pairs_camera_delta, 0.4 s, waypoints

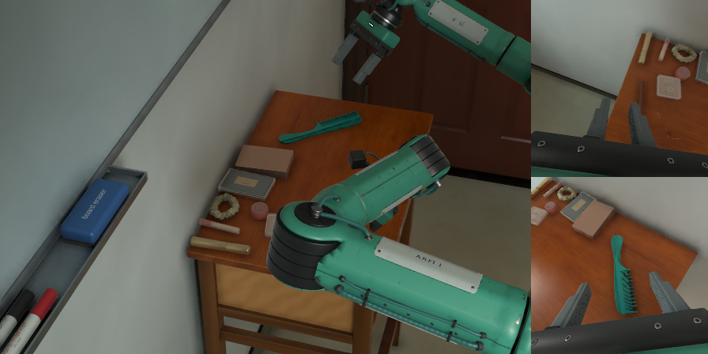R 186 -243 1979, -58 78 24, -45 -55 70, 80. L 124 88 1588, -66 54 51, 9 -62 78, 26. Camera 1191, -2 -78 -62

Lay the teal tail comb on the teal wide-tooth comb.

R: position x=+4 y=-8 z=-4 rotation rx=-0.1 ry=+0.0 rz=-0.1 | L: position x=+0 y=+0 z=+0
